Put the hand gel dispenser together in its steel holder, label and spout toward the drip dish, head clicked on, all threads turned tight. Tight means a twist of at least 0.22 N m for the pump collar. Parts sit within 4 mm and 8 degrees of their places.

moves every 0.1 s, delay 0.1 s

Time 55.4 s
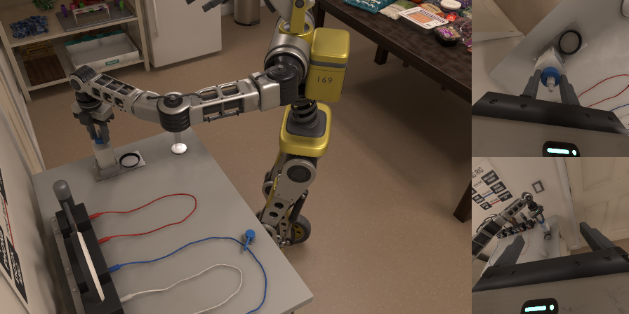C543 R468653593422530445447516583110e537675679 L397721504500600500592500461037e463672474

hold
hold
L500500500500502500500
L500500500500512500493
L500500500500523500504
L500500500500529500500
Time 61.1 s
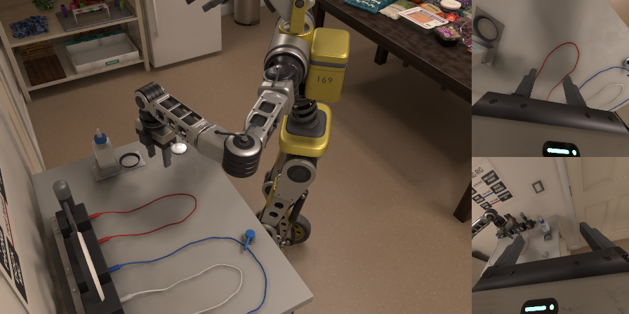C543 R468653593422530445447516583110e537675679 L451715471500600500579500439053e508667428

L544516472501483499500
L544517472501483499500e557488496
L545517472500483500500e559489501
L545516473500485500500e558490506
L544515473500487499500e555489510
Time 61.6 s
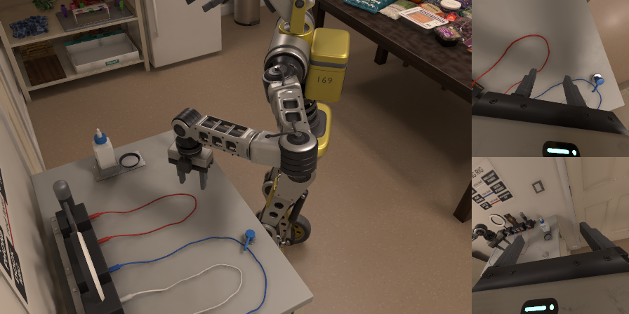C543 R468653593422530445447516583110e537675679 L475724456500600500594500467053e539661424

L544516472500488499500e551488515
L544516472500487500500e550489519
L544516473500485500497e547491522
L542515474500484500500e539493522
L538513476499482499500e531495520
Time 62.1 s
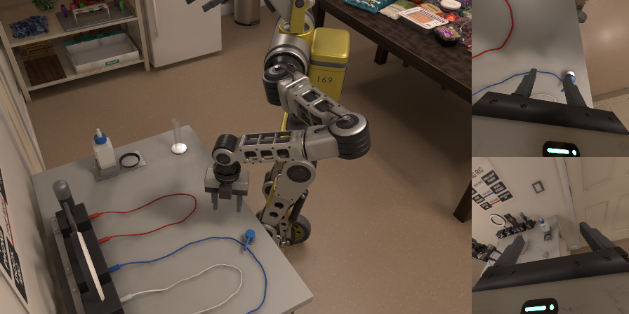C543 R468653593422530445447516583110e537675679 L499733442499600501600501492052e567656433

L530510481499481500500e524497517
L520507488500486500500
L508502495500493500500
L501500498
hold
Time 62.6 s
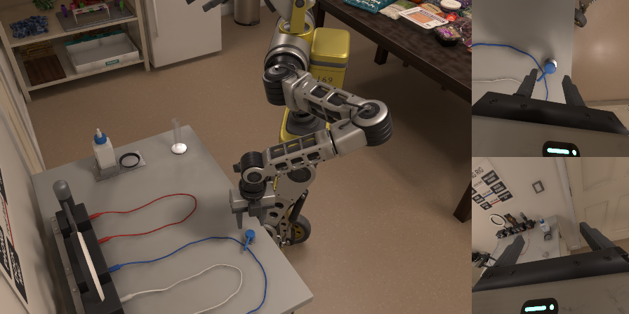C543 R468653593422530445447516583110e537675679 L513737434499600500598500519050e579654441

L500500500
hold
hold
L500501500
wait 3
L499512501e491494495
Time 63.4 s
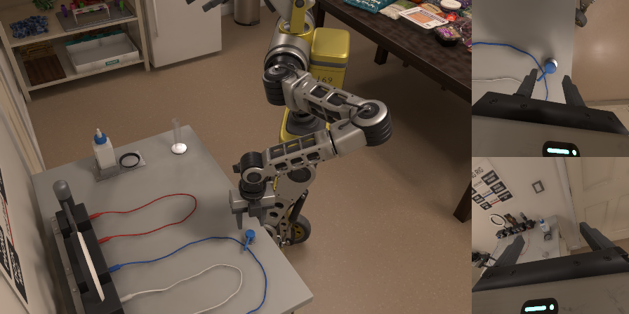C543 R468653593422530445447516583110e537675679 L512737433500600500598500519050e579654441

L499524501500500499500e483493489
L500527501e480494488
L500522500e484494491
L501516500e489498494
L500511500e494502496
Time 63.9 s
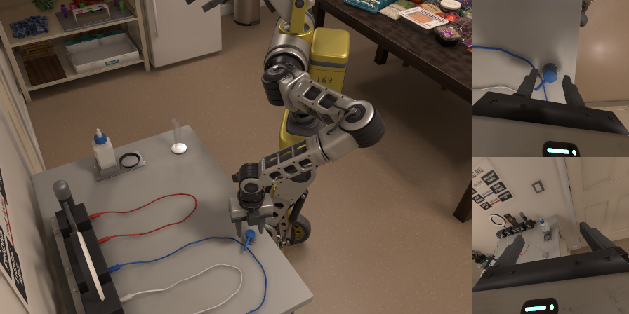C543 R468653593422530445447516583110e537676679 L512748434501600500598499519050e571651436

L499506500e496501497
Le499501499
hold
L501500500500500500460
L500500500500500500460
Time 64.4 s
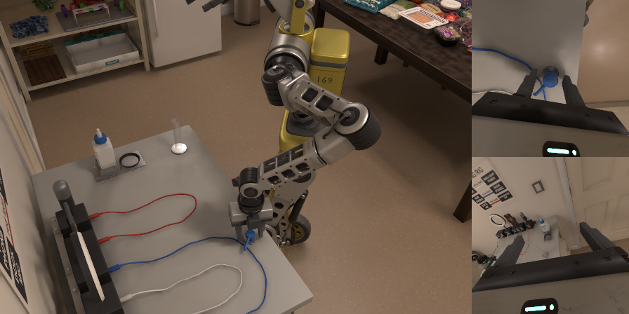C543 R468654593422530445447516583110e537676679 L512751434501600500598499519050e569652435

L500500500500500500462
L500500500
L500498500
L500489500
L500479500
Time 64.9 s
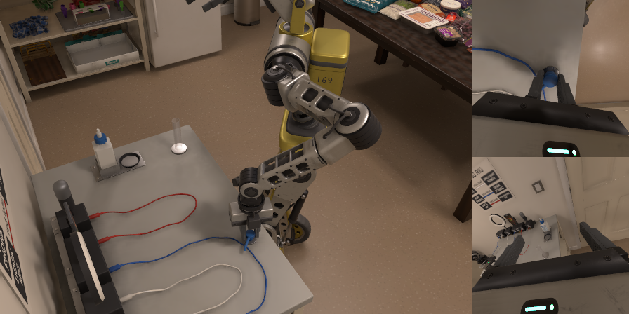C543 R468653593422530445447516583110e537676679 L512750434501600500598500519026e570651436

L500474500
L500476500
L500486500
hold
L500500500
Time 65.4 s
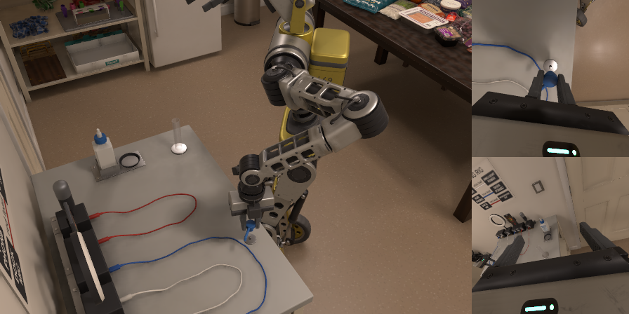C543 R468653593422530445447516583110e537676679 L512740434501600500598500519026e573647439

hold
L498499501500499500500
L488496507500493500500e494505494
L477493514500487500500
L468491519500483500500
L464490523500482500500
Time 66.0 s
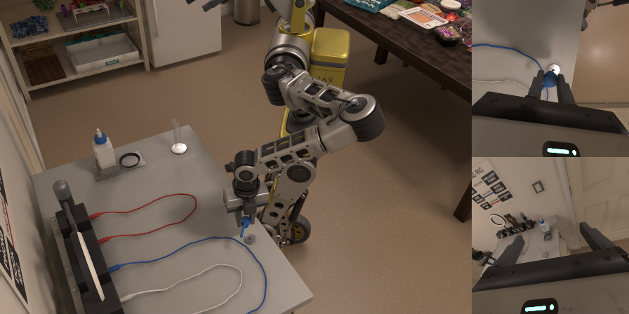C543 R468653593422530445447516583110e537675679 L507738436500600500596500529026e570648437

L463489524500481500500
L463489523500481500500e468514483
L464489522501481500500
L464489521500480501500
L466490521500480500500
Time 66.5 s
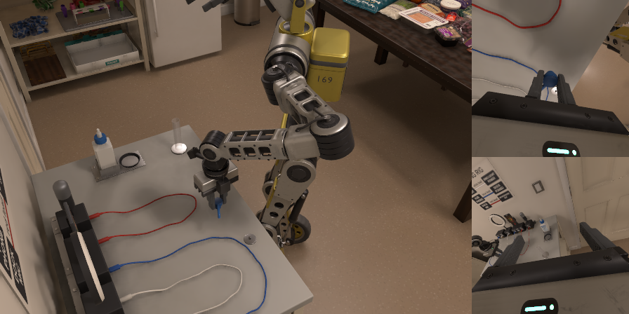C543 R468653593422530445447516583110e537675679 L488732449501600500580499559026e552654428

L467490521500481500500
L468490520500481500500
L469491519500481501500
L470491519500481501500
L471491518500481500500
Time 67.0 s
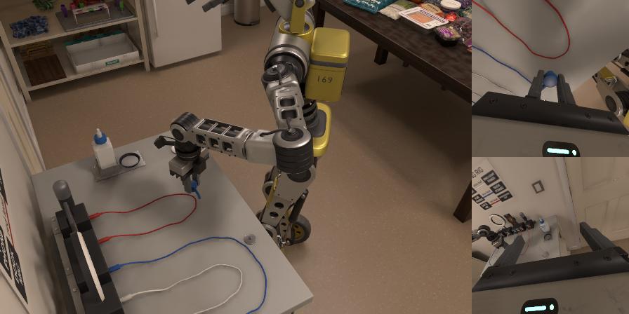C543 R468653593422530445447516583110e537675679 L470727459500600500554499584026e532660424

L472491517500481500500
L473492516500480500500
L474492516500480500500
L474492516500481500500
L473492516500481501500
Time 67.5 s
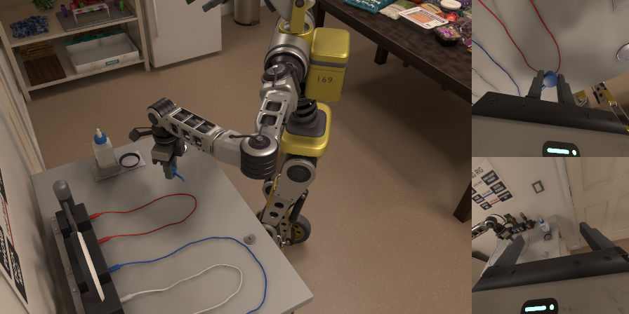C543 R468653593422530445447516583110e537675679 L455722469501600501521499598026e513667426

L473492517500481501500
L472492518500481500500
L470491518500481500500
L469491519499481500500
L469490519499481500500e468501521
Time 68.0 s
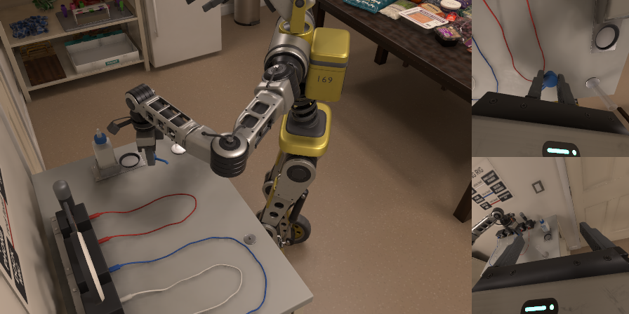C543 R468653593422530445447516583110e537675679 L440717478500600501485499599026e496672434

L468490520500481500500
L467489521500481501500
L466490521500481501500
L464489522500481501500
L463489522500481500500
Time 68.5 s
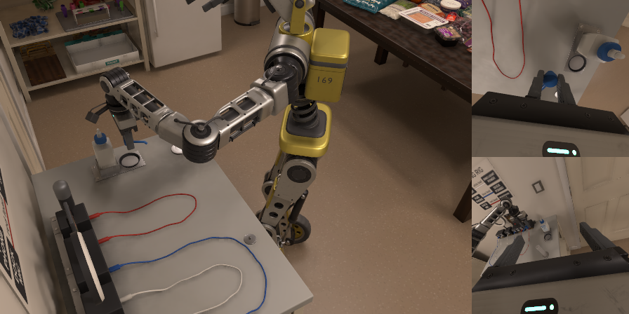C543 R468653593422530445447516583110e537676679 L422712489500600501451500587026e479672447

L463489523500481500500
L463489523500482501500
L465490522499482501500
L473497517499485501500
L481504511500490501500
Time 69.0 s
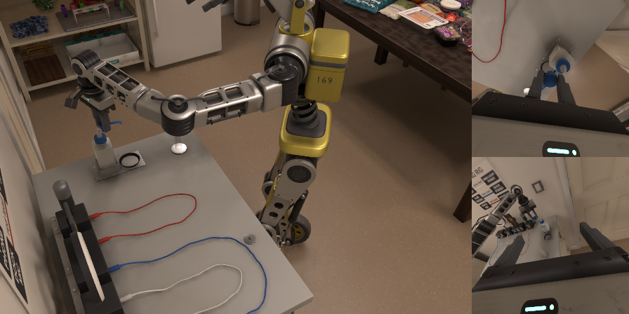C543 R468653593422530445447516583110e537676679 L402706500500600500424500565026e465668469

L490505504500495501500
hold
L500500500
hold
hold
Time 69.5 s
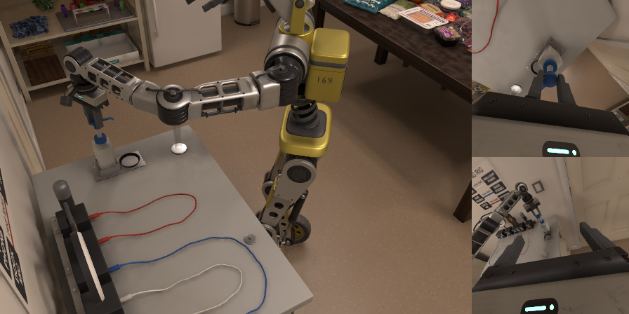C543 R468653593422530445447516583110e537676679 L397707503499600500418500557026e462667475

L500502500
L500504500501499499500
L500506500
L500507500500500500500
L500508500
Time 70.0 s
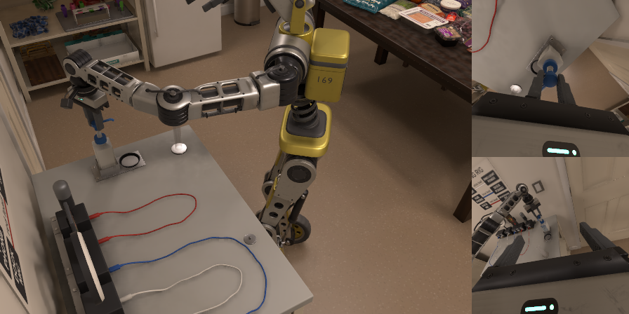C543 R468653593422530445447516583110e537676679 L397709503500600501417500556026e462668475

L500508500
L500510500
L500511500
L500512500
L500514500
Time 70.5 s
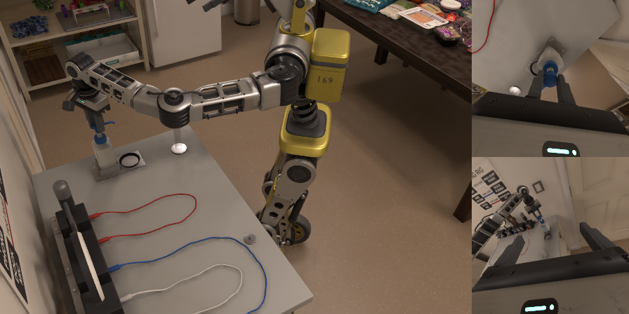C543 R469653593422530445447516583110e537676679 L397711503499600501418499557026e462669474

L500513500
hold
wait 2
L500507500
L500502500
L500499500
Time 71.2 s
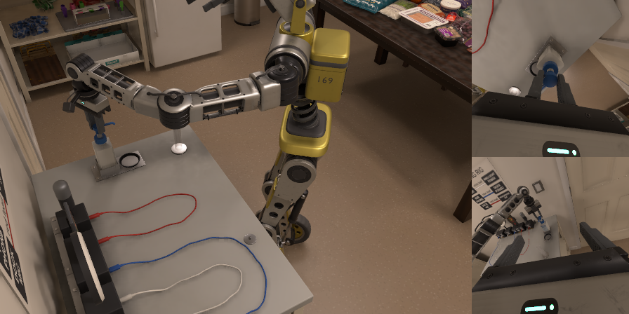C543 R468653593422530445447516583110e537676679 L397712503499600500418499557026e462670474

L500497501
hold
L500497500
hold
L500498500
hold
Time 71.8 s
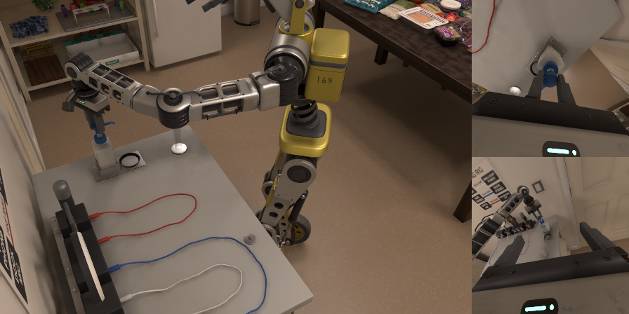C543 R468653593422530445447516583110e537676679 L397711503500600500418500557026e462669475

L500499500
L500501500500500500526
L500502500
hold
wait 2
L500493500
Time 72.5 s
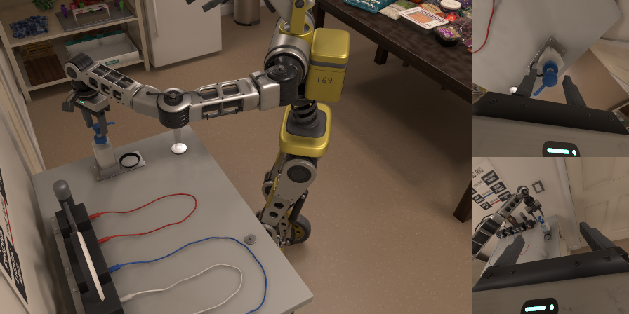C543 R468653593422530445447516583110e537676679 L397712503500600500418500557052e462669475

L500480500
L500468500
L500461500
L500462500
L500467500
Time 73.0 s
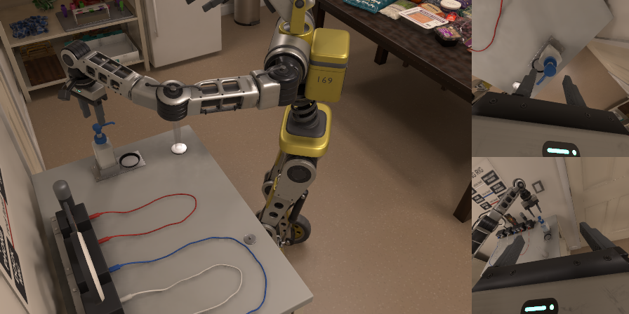C543 R468653593422530445447516583110e537676679 L397700503500600500418500557052e462663477

L500478500
L500490500
hold
hold
hold
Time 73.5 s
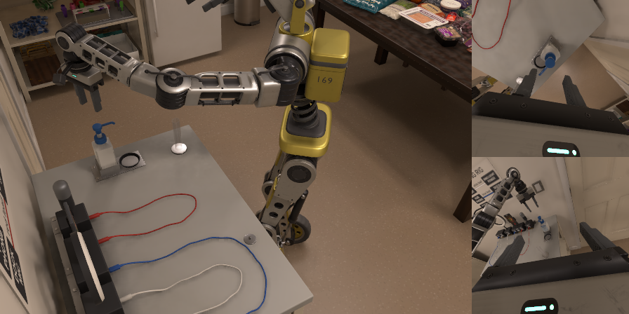C543 R468653593422530445447516583110e537676679 L397690503500600500418500557052e461658480

hold
hold
hold
hold
hold
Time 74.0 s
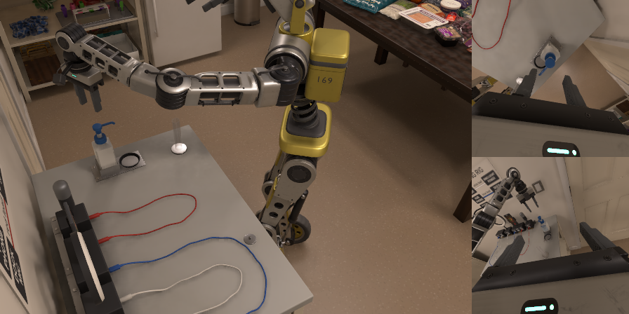C543 R468653593422530445447516583110e537676679 L397690503500600500418500557052e461658480

hold
hold
hold
hold
hold
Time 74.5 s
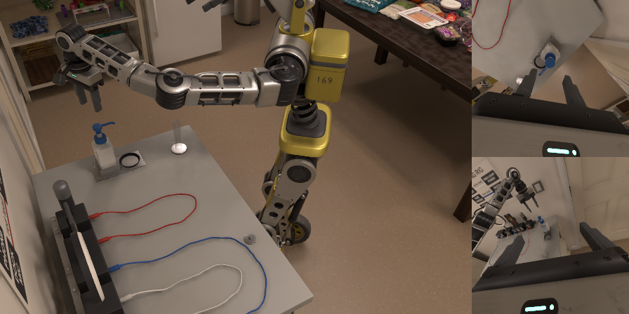C543 R468653593422530445447516583110e537676679 L397690503500600500418500557052e461658480

done
